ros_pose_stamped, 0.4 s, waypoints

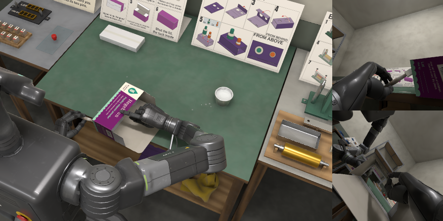R 445 -65 848, 18 82 -54, -25 57 78, 0, tips 32 78 95, 29 113 120, 5 40 64, -10 38 59, -22 37 54. L 363 127 824, 94 -31 -18, -30 -42 -86, 8, tips 15 -35 124, 24 -58 125, 7 -58 125, -10 -42 56, -22 -42 51. Base. Camera -232 -493 1976, 54 24 -81, 42 -91 1
right_pose: {position: {x: 0.4454, y: -0.0652, z: 0.8480}, orientation: {x: -0.070, y: 0.876, z: 0.457, w: 0.142}}
right_gripper: {position: 0.0000}
right_thumb: {thumb_x: 0.0323, thumb_y: 0.0780, thumb_z: 0.0946}
right_index: {index_x: 0.0289, index_y: 0.1127, index_z: 0.1205}
right_middle: {middle_x: 0.0054, middle_y: 0.0404, middle_z: 0.0642}
right_ring: {ring_x: -0.0099, ring_y: 0.0375, ring_z: 0.0587}
right_little: {little_x: -0.0223, little_y: 0.0371, little_z: 0.0541}
left_pose: {position: {x: 0.3631, y: 0.1272, z: 0.8244}, orientation: {x: -0.594, y: 0.486, z: -0.598, w: 0.232}}
left_gripper: {position: 0.0083}
left_thumb: {thumb_x: 0.0155, thumb_y: -0.0348, thumb_z: 0.1241}
left_index: {index_x: 0.0240, index_y: -0.0582, index_z: 0.1253}
left_middle: {middle_x: 0.0068, middle_y: -0.0580, middle_z: 0.1247}
left_ring: {ring_x: -0.0100, ring_y: -0.0424, ring_z: 0.0561}
left_little: {little_x: -0.0218, little_y: -0.0416, little_z: 0.0506}
base: {forward: 0.0000, left: 0.0000, turn_left: 0.000}

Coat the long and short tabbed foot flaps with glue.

right_pose: {position: {x: 0.4459, y: -0.0650, z: 0.8435}, orientation: {x: -0.070, y: 0.880, z: 0.448, w: 0.144}}
right_thumb: {thumb_x: 0.0327, thumb_y: 0.0781, thumb_z: 0.0953}
right_index: {index_x: 0.0288, index_y: 0.0966, index_z: 0.1246}
right_middle: {middle_x: 0.0054, middle_y: 0.0404, middle_z: 0.0641}
right_ring: {ring_x: -0.0098, ring_y: 0.0379, ring_z: 0.0591}
right_little: {little_x: -0.0222, little_y: 0.0371, little_z: 0.0540}
left_pose: {position: {x: 0.3633, y: 0.1215, z: 0.8260}, orientation: {x: -0.595, y: 0.487, z: -0.597, w: 0.231}}
left_gripper: {position: 0.0000}
left_thumb: {thumb_x: 0.0154, thumb_y: -0.0457, thumb_z: 0.1214}
left_index: {index_x: 0.0232, index_y: -0.0538, index_z: 0.1240}
left_middle: {middle_x: 0.0063, middle_y: -0.0524, middle_z: 0.1221}
left_ring: {ring_x: -0.0105, ring_y: -0.0419, ring_z: 0.0568}
left_little: {little_x: -0.0211, little_y: -0.0407, little_z: 0.0513}
base: {forward: 0.0001, left: 0.0000, turn_left: 0.000}
